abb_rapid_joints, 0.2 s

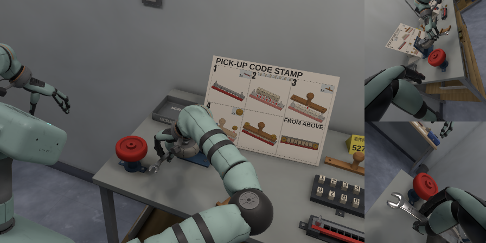R joints 109 74 -75 100 140 -70 -8, 552 -142 961, 1 0 -100, 28 96 0, 14, tips 13 23 105, 18 45 103, 3 55 106. L joints -13 130 54 107 152 -66 10, 479 200 1056, 0 0 -100, -64 76 0, 81, tips 13 10 103, 18 -89 104, 3 -90 105. Torso joints 122. Base. Camera -155 -493 1682, 74 31 -60, 41 -91 3
T_ROB_R: MoveAbsJ [108.6,74.4,-75.1,100.1,139.7,-70.2,-7.6], vmax, fine, tool0;
T_ROB_R: g_MoveTo 14.4;
T_ROB_R: Set_thumb [12.8,23.2,104.5];
T_ROB_R: Set_index [17.8,45.2,103.2];
T_ROB_R: Set_middle [3.5,55.3,105.7];
T_ROB_L: MoveAbsJ [-13.2,129.7,54.0,107.1,151.7,-66.4,9.6], vmax, fine, tool0;
T_ROB_L: g_MoveTo 80.6;
T_ROB_L: Set_thumb [12.7,10.4,103.3];
T_ROB_L: Set_index [17.8,-89.1,104.2];
T_ROB_L: Set_middle [3.4,-89.6,105.2];
Set_torso [122.0];
Set_base [0.0,0.0,0.0];

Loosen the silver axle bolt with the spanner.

T_ROB_R: MoveAbsJ [106.6,74.5,-73.0,97.5,145.5,-75.1,-15.3], vmax, fine, tool0;
T_ROB_R: g_MoveTo 17.6;
T_ROB_R: Set_thumb [12.7,23.4,104.5];
T_ROB_R: Set_index [17.8,53.2,105.2];
T_ROB_L: Set_thumb [12.7,10.3,103.3];
T_ROB_L: Set_index [17.8,-89.0,104.3];
Set_base [0.3,0.1,0.0];
